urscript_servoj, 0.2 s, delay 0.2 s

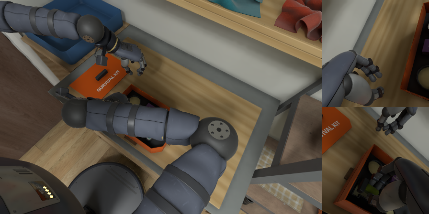R joints 86 9 -98 123 48 -101 113, 393 45 97, 0 0 -100, 100 -1 0, 13, tips 15 32 124, 24 60 125, 6 60 125, -10 42 57, -21 41 52. L joints 90 44 -94 105 76 -51 22, 555 95 131, 0 0 -100, -71 70 0, 16, tips 14 -31 124, 24 -62 125, 6 -62 126, -10 -40 66, -21 -39 59. Torso joints 647. Base. Camera 254 -207 642, 40 22 -89, 56 -83 4
servoj([1.4954, 0.1606, -1.7056, 2.1490, 0.8364, -1.7616, 1.9710]) # right
rq_move(220) # right
set_thumb([0.015, 0.032, 0.124]) # right
set_index([0.024, 0.060, 0.125]) # right
set_middle([0.006, 0.060, 0.125]) # right
set_ring([-0.010, 0.042, 0.057]) # right
set_little([-0.021, 0.041, 0.052]) # right
servoj([1.5771, 0.7655, -1.6448, 1.8287, 1.3295, -0.8872, 0.3761]) # left
rq_move(213) # left
set_thumb([0.014, -0.031, 0.124]) # left
set_index([0.024, -0.062, 0.125]) # left
set_middle([0.006, -0.062, 0.126]) # left
set_ring([-0.010, -0.040, 0.066]) # left
set_little([-0.021, -0.039, 0.059]) # left
set_torso([0.647])
set_base([0.000, 0.000, 0.0000])

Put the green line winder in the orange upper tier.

servoj([1.4835, 0.1720, -1.7354, 2.1564, 0.7963, -1.7352, 1.9544]) # right
rq_move(255) # right
set_thumb([0.015, 0.039, 0.122]) # right
set_index([0.023, 0.057, 0.124]) # right
set_middle([0.006, 0.055, 0.123]) # right
servoj([1.5770, 0.7665, -1.6448, 1.8291, 1.3297, -0.8868, 0.3758]) # left
rq_move(212) # left
set_little([-0.021, -0.040, 0.059]) # left
set_base([0.000, 0.000, -0.0002])
